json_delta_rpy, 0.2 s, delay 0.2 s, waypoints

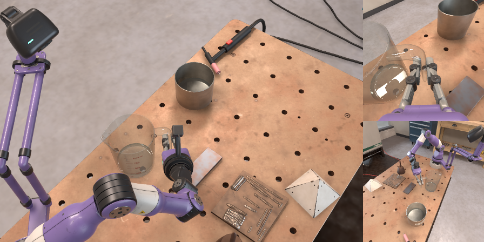R 290 313 91, -8 90 -42, 100 7 -5, 9. Camera 263 -277 1001, 6 58 -82, 99 -12 -1

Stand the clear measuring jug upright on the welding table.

{"arm": {"position": {"x": 0.0, "y": 0.1, "z": -0.2}, "rotation": {"roll": -0.3, "pitch": 0.1, "yaw": -0.9}, "grip": 0.38}}
